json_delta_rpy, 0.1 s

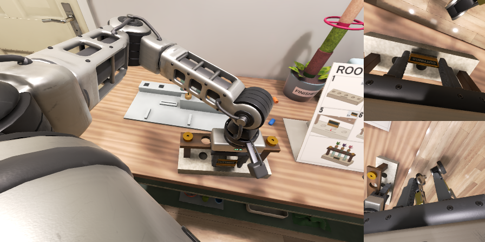R 370 -140 231, 0 0 -100, -33 -94 0, 36. L 340 89 68, 0 0 -100, -60 80 0, 59. Base. Head 40 49. Camera 100 50 483, 50 42 -76, 64 -77 0

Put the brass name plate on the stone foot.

{"left": {"position": {"x": -0.4, "y": -0.3, "z": -0.7}, "rotation": {"roll": 0.3, "pitch": -0.4, "yaw": 0.0}, "grip": 0.52}}
